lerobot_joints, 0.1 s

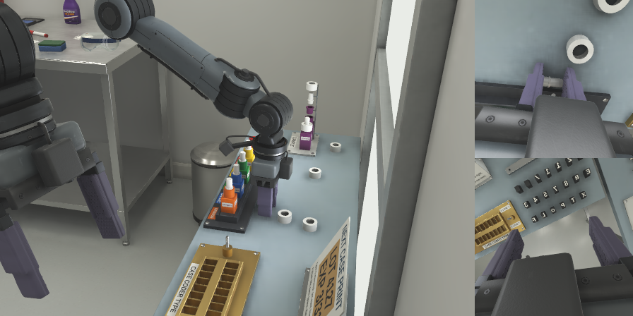R joints -19 -4 4 127 9 -87 -14, 380 -274 271, 34 0 -94, 0 -100 0, 94. L joints -10 0 3 78 0 -69 9, 338 264 13, 0 0 -100, 20 -98 0, 29. Torso joints 759. Base. Camera 713 -544 586, -43 78 -46, 87 49 1
{"right_j1.pos": -19.3, "right_j2.pos": -3.7, "right_j3.pos": 4.3, "right_j4.pos": 126.7, "right_j5.pos": 8.7, "right_j6.pos": -87.1, "right_j7.pos": -14.3, "right_grip.pos": 100, "left_j1.pos": -9.6, "left_j2.pos": -0.3, "left_j3.pos": 3.0, "left_j4.pos": 78.3, "left_j5.pos": 0.0, "left_j6.pos": -68.9, "left_j7.pos": 8.6, "left_grip.pos": 31, "t1.pos": 758.7, "forward.pos": 0.0, "left.pos": 0.0, "turn_left.pos": 0.0}

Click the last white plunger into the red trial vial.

{"right_j1.pos": -19.3, "right_j2.pos": -3.7, "right_j3.pos": 4.3, "right_j4.pos": 126.7, "right_j5.pos": 8.7, "right_j6.pos": -87.1, "right_j7.pos": -14.3, "right_grip.pos": 100, "left_j1.pos": -9.9, "left_j2.pos": -0.5, "left_j3.pos": 3.4, "left_j4.pos": 79.7, "left_j5.pos": 0.4, "left_j6.pos": -70.0, "left_j7.pos": 9.0, "left_grip.pos": 27, "t1.pos": 758.8, "forward.pos": 0.0, "left.pos": -0.1, "turn_left.pos": 0.0}
